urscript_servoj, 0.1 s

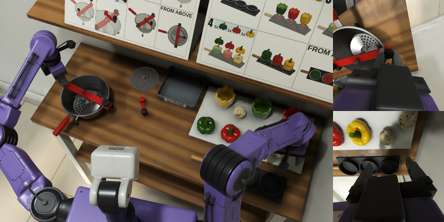R joints 162 -10 -32 116 39 -66 -23, 408 -399 108, 0 0 -100, 0 -100 0, 94. L joints 93 61 105 77 -41 -137 -157, 551 427 118, 0 0 -100, 69 72 0, 25. Torso joints 617. Base. Camera -131 -185 1268, 48 15 -87, 22 -97 -4
servoj([2.8356, -0.1708, -0.5647, 2.0168, 0.6801, -1.1496, -0.4087]) # right
rq_move(0) # right
servoj([1.6199, 1.0658, 1.8331, 1.3448, -0.7156, -2.3852, -2.7320]) # left
rq_move(187) # left
set_torso([0.617])
set_base([0.000, 0.000, 0.0000])

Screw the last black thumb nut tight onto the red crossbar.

servoj([2.8367, -0.1714, -0.5647, 2.0175, 0.6801, -1.1498, -0.4086]) # right
servoj([1.6209, 1.0653, 1.8312, 1.3436, -0.7162, -2.3837, -2.7249]) # left
rq_move(152) # left
set_base([0.000, 0.000, 0.0002])
